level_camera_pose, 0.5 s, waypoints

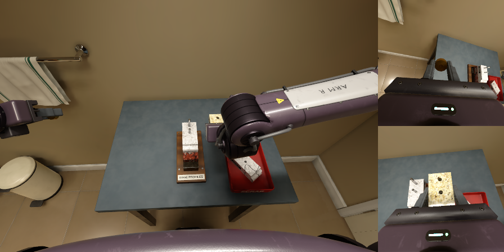R 101 454 338, -3 70 72, 100 0 4, 56. L -376 347 300, 15 71 69, 96 -27 6, 29. Base. Head -2 53. Camera 633, 0 80 60, 100 0 0
R525613334497570572600500504056 L406587325515571569596473506029 B500500500 E500500

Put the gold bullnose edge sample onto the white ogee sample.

R501614341499567574600497504046 L406587325515571569596473506000
